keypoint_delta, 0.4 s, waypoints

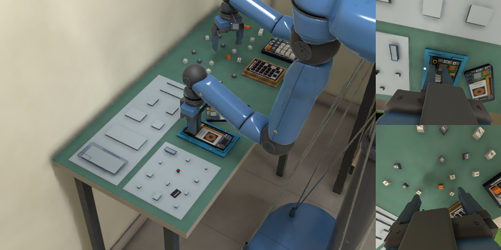R 150 1161 1609, 0 100 0, 92 0 39, 94. L 18 1199 1185, 0 100 0, 54 0 84, 17. Base. Camera 2128, 0 71 71, 100 0 0

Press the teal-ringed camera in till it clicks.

R500500500 L502506501500500500501500500 B500500500
